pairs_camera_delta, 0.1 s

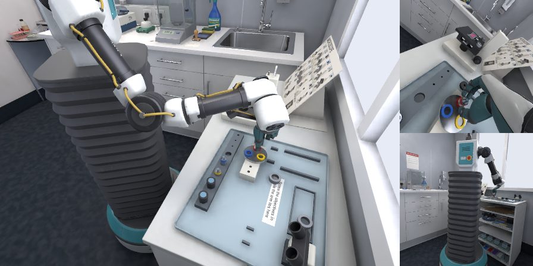R 203 38 712, 3 77 63, 33 -61 72, 24, tips 15 28 125, 24 66 125, 6 66 125, -10 40 66, -21 39 60. Base. Camera 1382, -3 -76 -65

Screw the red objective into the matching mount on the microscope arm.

position x=+1 y=-2 z=+0 rotation rx=-0.1 ry=-19.5 rz=-16.4 thumb thumb_x=+0 thumb_y=+0 thumb_z=+0 index index_x=+0 index_y=+0 index_z=+0 middle middle_x=+0 middle_y=-1 middle_z=+0 ring ring_x=+0 ring_y=+0 ring_z=+0 little little_x=+0 little_y=+0 little_z=+0 | base forward=+0 left=+0 turn_left=+0.0
